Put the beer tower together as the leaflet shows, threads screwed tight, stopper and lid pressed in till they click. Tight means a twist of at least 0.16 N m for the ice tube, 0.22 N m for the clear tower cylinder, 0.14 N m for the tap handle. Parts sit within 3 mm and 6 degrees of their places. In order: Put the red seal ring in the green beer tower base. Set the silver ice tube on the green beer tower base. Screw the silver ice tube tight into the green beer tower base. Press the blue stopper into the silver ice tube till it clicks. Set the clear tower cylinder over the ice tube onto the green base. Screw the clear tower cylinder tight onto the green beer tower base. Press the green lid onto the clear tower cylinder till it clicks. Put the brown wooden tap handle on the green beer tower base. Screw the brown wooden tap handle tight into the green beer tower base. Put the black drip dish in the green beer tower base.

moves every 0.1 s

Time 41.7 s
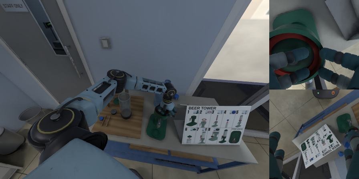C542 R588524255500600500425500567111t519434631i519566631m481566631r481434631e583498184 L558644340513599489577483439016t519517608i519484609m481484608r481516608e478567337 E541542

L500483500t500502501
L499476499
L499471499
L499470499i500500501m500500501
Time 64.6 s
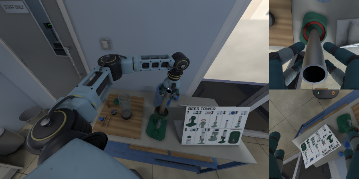C541 R588526255500600500425500567111t519434631i519566631m481566631r481434631e584498183 L551601345500600500600500501030t519523631i519476631m481476631r481523631e475550338 E541542

L499499499500426500500
L499499499500426500500
L499499499500425500500
L499499499500425500500
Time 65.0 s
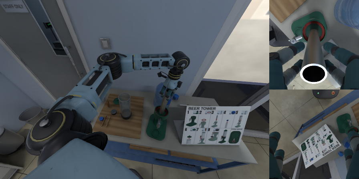C542 R588525255500600500425500567111t519434631i519566631m481566631r481434631e584498184 L551600345500600500563500577030t519523631i519476631m481476631r481523631e475548338 E541542

L499500499500425500500e502495499
L499500499500425500500
L499499499500425500500
L500499499500426500500
